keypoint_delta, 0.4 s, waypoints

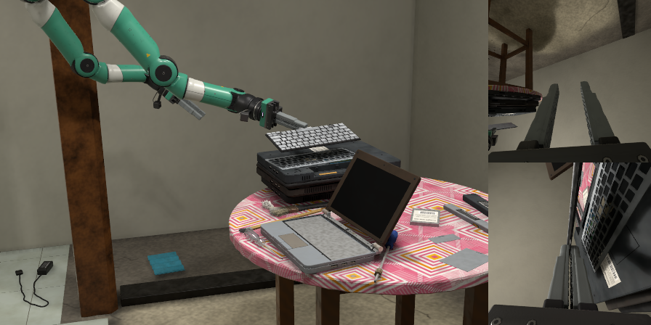R 155 435 1835, 79 24 -56, -11 96 25, 2. L -177 497 2343, 76 63 -16, 23 -3 97, 31. Base. Camera 621, -1 28 96, 100 3 0

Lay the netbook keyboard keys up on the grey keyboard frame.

R503521491504486490490558522 L500500500
